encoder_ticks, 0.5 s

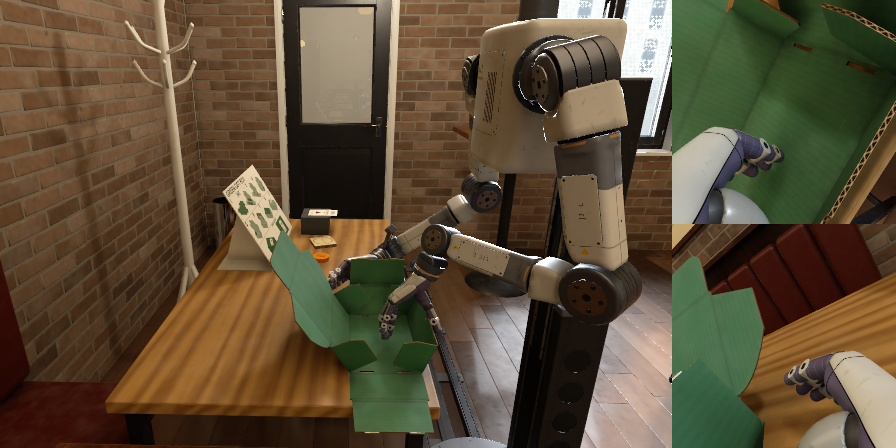R joints -12 15 -3 67 125 -52 -54, 397 -158 855, 12 95 -29, 99 -9 12, 96, tips 15 -12 123, 21 106 124, 4 106 126, -13 107 122, -28 104 102. L joints -14 13 -49 109 -24 -79 29, 261 57 849, -18 31 -93, -92 28 27, 96, tips 15 12 123, 21 -105 125, 4 -107 125, -12 -106 122, -29 -104 102. Torso joints 907. Base. Camera 416 941 1413, 2 -94 -33, -100 -2 0
1911,2223,2014,2811,3473,1456,1438,96,15,-12,123,21,106,124,4,106,126,-13,107,122,-28,104,102,1889,2196,1488,3293,1773,1150,2379,96,15,12,123,21,-105,125,4,-107,125,-12,-106,122,-29,-104,102,907,0,0,2048

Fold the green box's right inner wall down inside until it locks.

1912,2223,2014,2810,3473,1456,1438,96,15,-12,123,21,106,125,4,106,126,-13,107,122,-28,104,102,1893,2199,1494,3254,1782,1175,2379,96,15,12,123,21,-106,124,4,-107,125,-12,-107,122,-28,-105,102,907,0,0,2048
